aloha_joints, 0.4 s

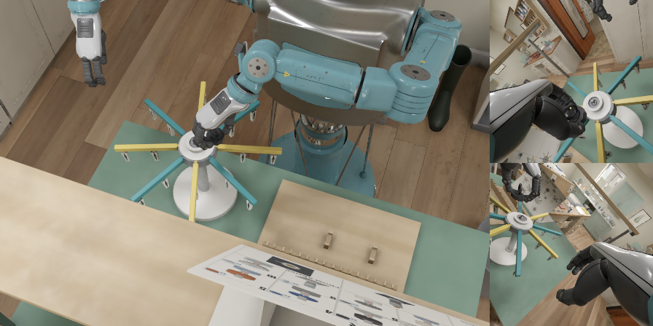R joints 153 85 -111 105 103 -84 3, 426 -420 333, 0 0 -100, 94 34 0, 44, tips 15 17 124, 22 76 125, 4 76 125. L joints 122 3 -89 86 86 -69 53, 470 -124 298, -1 -1 -100, -80 59 0, 31, tips 16 -24 124, 21 -72 125, 4 -69 124. Torso joints 299. Base. Camera 1098 232 1400, -46 -21 -86, -38 92 -2
[2.126, 0.045, -1.548, 1.499, 1.499, -1.208, 0.918, 0.33, 0.016, -0.024, 0.124, 0.021, -0.072, 0.125, 0.004, -0.069, 0.124, 2.669, 1.476, -1.940, 1.834, 1.790, -1.470, 0.053, 0.45, 0.015, 0.017, 0.124, 0.022, 0.076, 0.125, 0.004, 0.076, 0.125, 0.299, 0.000, 0.000, 0.000]

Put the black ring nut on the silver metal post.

[2.065, -0.097, -1.558, 1.361, 1.455, -1.158, 0.868, 0.17, 0.017, -0.043, 0.119, 0.020, -0.057, 0.121, 0.004, -0.064, 0.123, 2.669, 1.476, -1.940, 1.834, 1.791, -1.469, 0.053, 0.45, 0.015, 0.017, 0.124, 0.022, 0.075, 0.125, 0.004, 0.076, 0.125, 0.299, 0.000, 0.000, 0.000]
